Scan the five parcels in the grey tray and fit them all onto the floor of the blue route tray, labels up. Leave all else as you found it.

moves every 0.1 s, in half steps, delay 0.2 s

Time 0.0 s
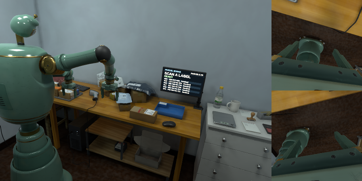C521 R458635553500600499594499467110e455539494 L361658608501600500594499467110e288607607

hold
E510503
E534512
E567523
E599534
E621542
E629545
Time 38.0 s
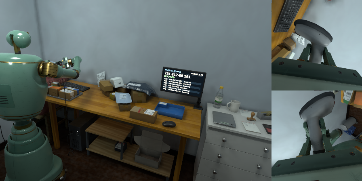C521 R300612693406523477531587461036e365614636 L298616703547522585469413539039e238655616

R491500498500510500500 L496500499500512500500
R483500498500520500500 L492500500500520500500
R479498497500526500500 L489500498500526498500
R477498497500530500500 L487500499500530498500
R475498498500530500500 L485500499500532500500
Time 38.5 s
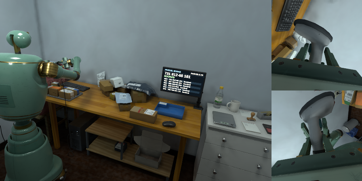C521 R297613692404524487527587458036e368621632 L297616703556522580474413542052e230654619

R475500498500530502500 L485500499500532500500
R475500498500530502500 L485500497500532500500
R477500499499530502500 L485500497500532500500
R475498500498530500500 L485500497498532500500
R475498500500530500500 L485502497498532500500
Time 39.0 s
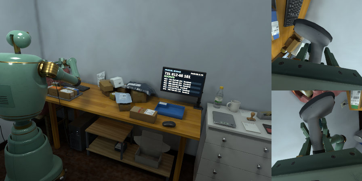C521 R291613692404524512516587453036e371629626 L294616703574521563485413547052e216650625

R475500500500530500500 L485500497500532498500
R475500500500530502500e486526483 L487500497500530498500
R476498502500530502500e478526487 L487500497500530500500
R474500502500530500500 L485500497500532500500
R474500504500530500500 L485500497500532500500
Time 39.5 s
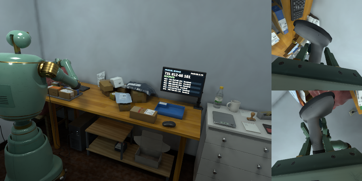C521 R285613693411524538502587450036e370635621 L290617703589521540499413550052e204642630

R476498504500530500500 L485500497500532500500
R476500504500532500500 L487500497498532500500
R477500505500532500500 L487498497498532499500
R477500505500530500500 L485498497500530498500
R479500507500530500500 L485500497500530500500
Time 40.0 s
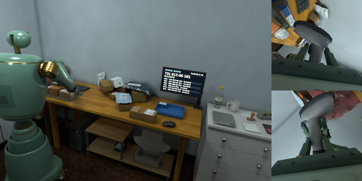C521 R279613694426525562488587451036e360642618 L286617702597522512513413548052e202635637

R481498507502528500500 L487500497500528500483
R484498504500522500500 L491498496500522500500
R490498500500514500500 L495498495500514500500
R493500496 L497500495
R494500491 L496500493
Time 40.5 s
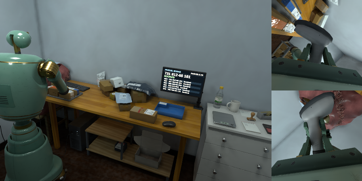C521 R273613696444525579476586456036e344647615 L282617702597520487524413543039e206627643

R493500487 L496500491499498502495
R491498488 L495498489
R491498488 L495498489
R493500487 L495500489
R493500487 L495500489
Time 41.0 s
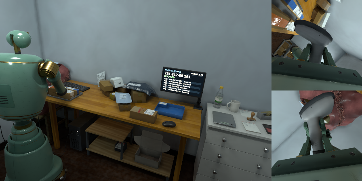C521 R272613695446524580475586457036e341648614 L281617700597521485525413543039e204627643

R493500487 L496500491
R493498489 L496498491
R493498489 L498498490
hold
hold
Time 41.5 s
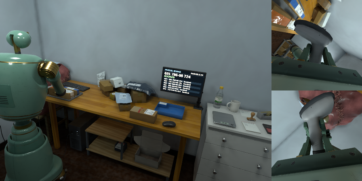C521 R270613692446524580475586457036e339649612 L279617697597521485525413542039e202629641

L502500500
hold
hold
hold
hold
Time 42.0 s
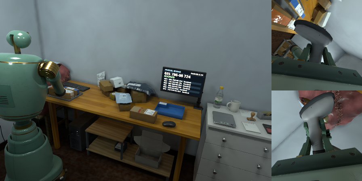C521 R270613691446525580475586457036e339649612 L279617697597521485525413543039e201629641

hold
hold
hold
hold
hold
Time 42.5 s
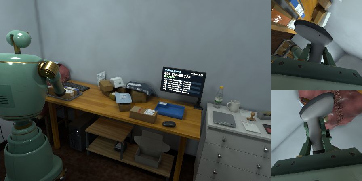C521 R270613691446525580475586457036e339649612 L279617697597521485525413543039e201629641

hold
hold
hold
R492494494501498496500 L497494497500500498513
R488490491501498494500 L492488494499498496500
R485488489501498494500 L488486493499498494500
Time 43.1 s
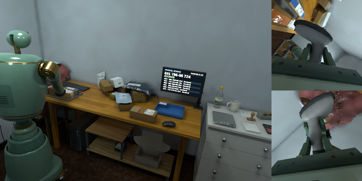C521 R270613691446525581475587457036e339649612 L279617697597520485525413542041e201629640

R488488491499498494500 L488486491499498494500
hold
hold
hold
L500498500500500500460
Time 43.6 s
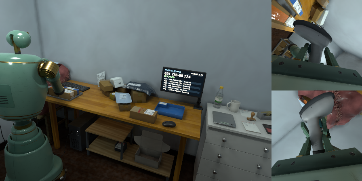C521 R267611689446528579480587456036e336647614 L276615695598516486521412544052e199630639

R500498498 L500498498500500500460
L500498498500500500460
L502498500500500500490
L502498500500500500490
L502498500500500500490
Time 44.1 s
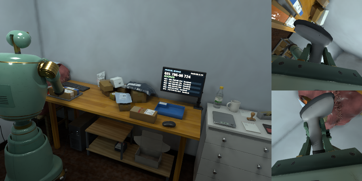C521 R267611690446528580480587456036e336647614 L276615695598516486521412543039e199630639

hold
hold
hold
hold
hold
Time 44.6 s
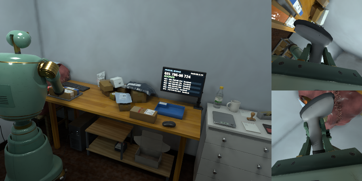C521 R267611690446528580480588456036e336647614 L276615695598516486521412543039e199630639

R499498496500500500522
hold
hold
hold
R500500500
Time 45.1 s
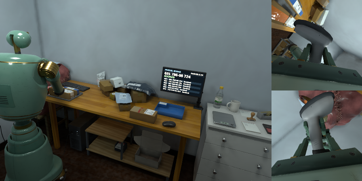C521 R267611689447527580480588456058e336647614 L276615695598516486521412543039e199630639

hold
R503498493 L495500505
R509494486e510502500 L486504518
R515492478 L473500533498500499500
R519492475 L459490544495500497500
R515496476501494496503 L450462534492502494500
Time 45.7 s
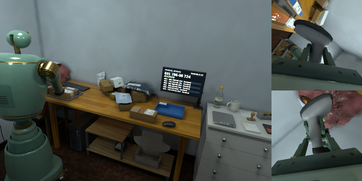C521 R268611688446527580480588456058e337647613 L275615697598516486521412543039e199629640

R510504483506484488500 L455426509489502490500
R510512489508472480506 L460400489489502488500e483474508
R511522493510462471500 L461390480487504487500e491480506
R512528497511456467504 L458396469484508483500e488488501
R512530497511454467500 L454406453483508481500e490508492
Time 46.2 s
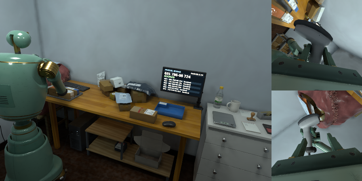C521 R271611683440530574492590458066e344648614 L264602702598508483515414549039e197621644

R513528495513454466505 L456428445490500474500e500548473
R513528495513454466500 L465454440500484463500e504586448
R516530496511454467505 L469478439508474457500e511608424
R516530496511452467500 L470496433510470455500e526612408
R516530496513452466504 L473506438509474461500e535596412
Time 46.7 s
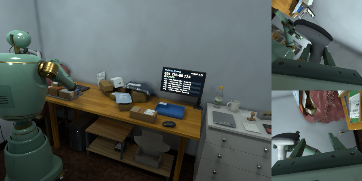C521 R275620683425545548538589476080e366635623 L252581689598482488491417555039e196635634

R518530496513454466500 L480508451506482472500e534566433
R520532497511456467505 L489506470505490485500
R520532497510456465500e495464524
R520532497512454464505 L501502496500500498500
R518532498513454466500
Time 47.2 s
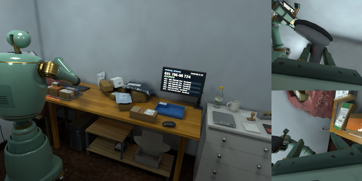C521 R279628682427565521567574508089e369625629 L246582677591458503461419545039e203650619

R520534497513454466504
R520534497513456466500
R522536499512456464503
R523538501510456465500
R523542503513456466500
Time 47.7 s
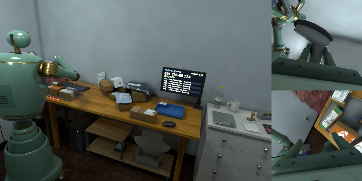C521 R284637681443582504575550543098e365618634 L247582677590457503461420545039e203650619

R525548502513454466500 L500498500
R527552502513454466500
R528554504513456466500
R526554504513458466500
R524554505513458466500e469514499
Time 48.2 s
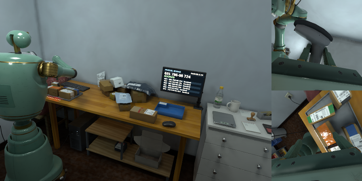C521 R291649682471596495560522577101e359613637 L247582677590457503461420545039e203650619

R522546505510464471500
R515532503508474480500
R509518502506484488500
hold
hold
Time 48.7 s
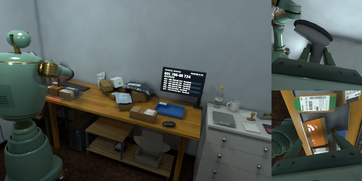C521 R296662683498600499532502595101e352615637 L246582677590457503461420545039e203650619

hold
hold
hold
R500500498 L501498498
hold
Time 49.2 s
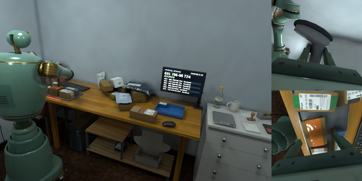C521 R297663684500600500529500596101e352616637 L247582677590457503461420545039e203650619

hold
hold
hold
hold
hold
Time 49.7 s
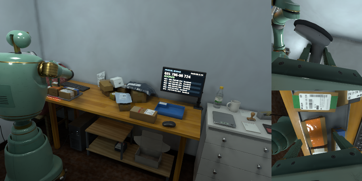C521 R297663684500600500529500596101e352616637 L247582677590457503461420545039e203650619

hold
hold
hold
hold
hold
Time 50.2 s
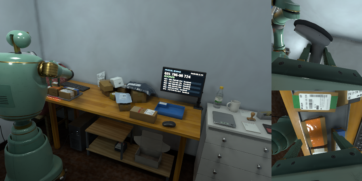C521 R297663684500600500530500596101e352616637 L247582677590457503461420545039e203650619

hold
hold
hold
hold
hold
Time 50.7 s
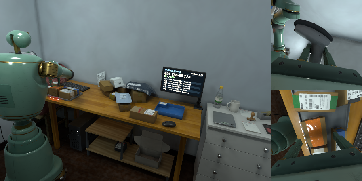C521 R297663684500600500530500596101e352616637 L247582677590457503461420545039e203650619

R500506498500502500500
R497514497
R497518497500504500500
R498516499
R498518499
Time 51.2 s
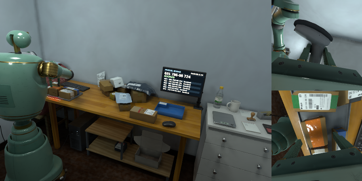C521 R296665683500600500530500595101e351617637 L247582677590457503461420545039e203650619

R500522498
R500528498
R500532500
R500530500
R500522500
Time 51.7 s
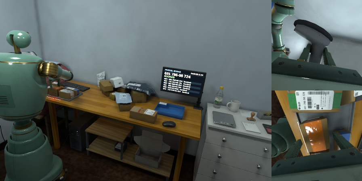C521 R296670683500600500532500595101e350620636 L247582677590457503461420545039e203650619

R500510498
hold
hold
R500500500500500500464
L502498500
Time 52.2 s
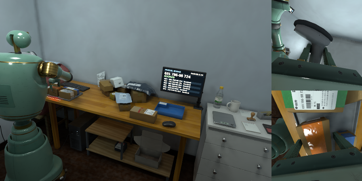C521 R296676683500600500532500595101e350622634 L247582677590457503461420545039e203650619

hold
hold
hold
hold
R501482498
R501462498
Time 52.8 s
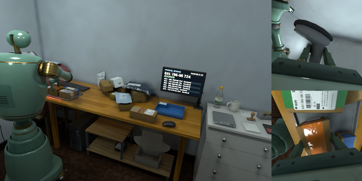C521 R296676683500600500532500595080e349622634 L247582677590457503461420545039e203650619

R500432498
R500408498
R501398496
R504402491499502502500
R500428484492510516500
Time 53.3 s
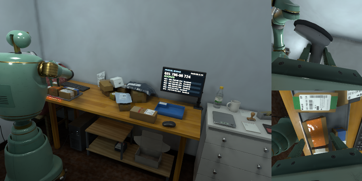C521 R296660683500600501532499595082e352616637 L247582677590457503461420545039e203650619

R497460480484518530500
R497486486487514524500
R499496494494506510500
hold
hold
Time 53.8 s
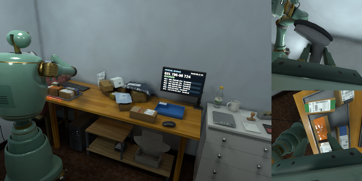C521 R296647680485599494539512591065e359609639 L247582677590458503461420545039e203650619

hold
hold
R500512502501498496508
R501530506504494491528
R501554512507490486500
R502570516510488481508
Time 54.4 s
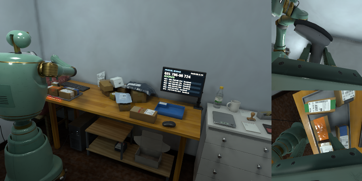C521 R296650681488599494538510592093e357610639 L247582677590457503461420545039e203650619

R501560514508490484500
R502540508507494488500
R501520504504496493500
hold
hold
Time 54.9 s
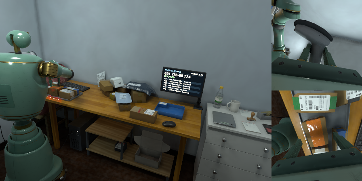C521 R296663684500600500532500595101e351615637 L247582677590457503461420545039e203650619

hold
R502506500
R502512500
R500514498
R500514498500500502500
R500516498
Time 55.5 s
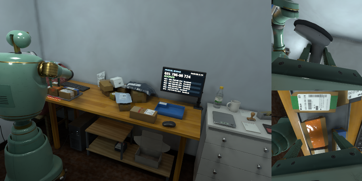C521 R296665684500600500532500595101e351616637 L247582677590457503461420545039e203650619

R500520500
R500528500
R500532500
R500530498
R500524498
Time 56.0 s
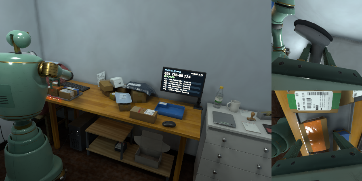C521 R296671684500600500532500595101e351619636 L247582677590457503461420545039e203650619

hold
R500502498
hold
R500500500500500500464
hold
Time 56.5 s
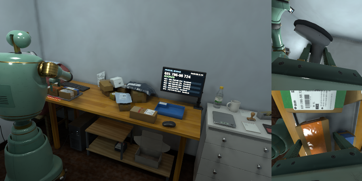C521 R296676684500600500531500595101e350622635 L247582677590457503461420545039e203650619

hold
hold
hold
hold
R500482498
R500462498
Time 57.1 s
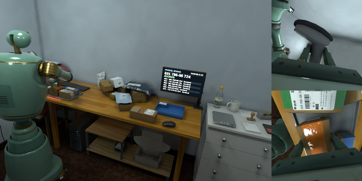C521 R296676684500600500531500595080e350622635 L247582677590457503461420545039e203650619

R500434498
R501408496
R503394493
R502398491499502502500
R498426484493510514500
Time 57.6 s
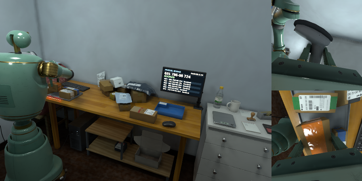C521 R296658683499600500531500595081e353612638 L247582677590457503461420545039e203650619

R495458481486518530500e532502495
R493480481480522539500
R494488483479524544500
R492488483480526546500
R492488483480526546500 L502498500
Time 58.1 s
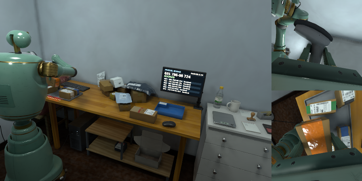C521 R295647680476597491542518589081e359610638 L247582677590457503461420545039e203650619

R494490483480526546500 L513498501
R494490483480526546500 L524498507
R496488482480524546500 L531498509
R496488482479524544500 L529498508
R494488483479526544500e514564447 L517498504
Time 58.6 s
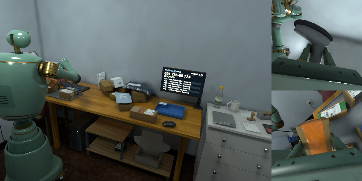C521 R293644675433573486546556569081e371625628 L251582679590457502461420545039e206650620

R494488483480526546500
R498490484480524546500
R501488485480524546500
R499486488480526546500
R499486486480526546500
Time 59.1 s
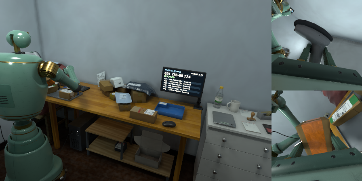C521 R293642672409541493533581548081e374639616 L253582680590457503461420545039e207650621

R501488487480524546500
R504488489480524546500
R506488488480526546500
R505488486480526546500
R506488488480524546500
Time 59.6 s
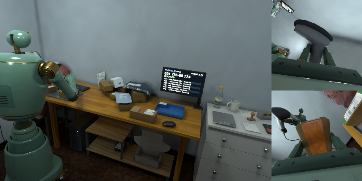C521 R293639669401501512504596526081e371653597 L253582680590457503461420545039e207650621

R506488490481522541500
R506492492487518532500
R505494495492512520500e461514464
R501496498496506511500
hold
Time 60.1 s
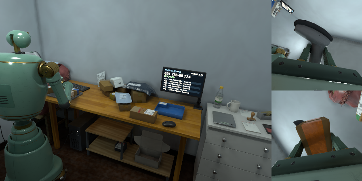C521 R295637666411471534474596513081e360662579 L253582680590457503461420545039e207650621

hold
hold
L503496495502506500500
L503492493504510499500
L504488493503510497500
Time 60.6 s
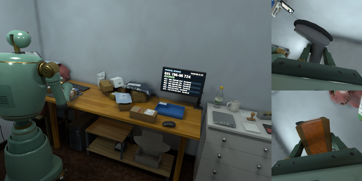C521 R295637666412469536472595512080e357663576 L253582680590457502461420545039e207650621

L504488491503510497500
L502490489502508500500
L498494490
L497498488
L495498487
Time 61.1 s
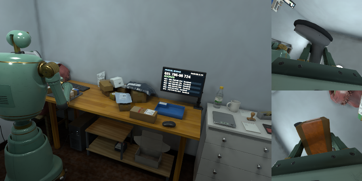C521 R295637666412469536472595512080e357663577 L254580677590456493464419545039e207648624

L495498487
L495498489
L495498489
L497498488
L498498492
